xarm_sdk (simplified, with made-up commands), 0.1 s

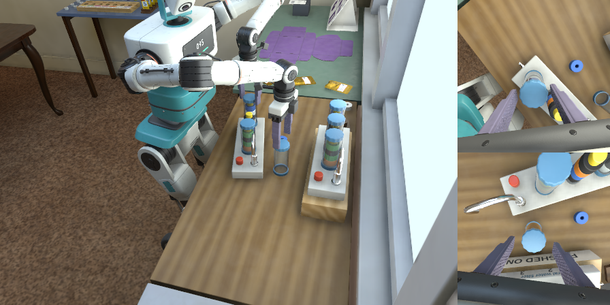R 483 -70 163, -1 0 -100, 8 100 0, 80. L 280 112 170, 0 0 -100, 97 -26 0, 69. Base. Camera 795 -985 946, -38 65 -66, 89 45 -7
right.set_servo_cartesian([483.4, -70.2, 163.0, 179.8, -0.4, 175.5])
right.set_gripper_position(534)
left.set_servo_cartesian([280.3, 111.6, 170.5, 179.9, -0.1, 75.0])
left.set_gripper_position(460)
base.move(0.0, 0.0, 0.0)

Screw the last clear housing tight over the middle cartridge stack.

right.set_servo_cartesian([483.2, -70.5, 163.0, 179.7, -0.4, 175.5])
left.set_servo_cartesian([280.3, 111.6, 171.5, 179.9, -0.1, 102.0])
base.move(-0.2, 0.0, 0.0)
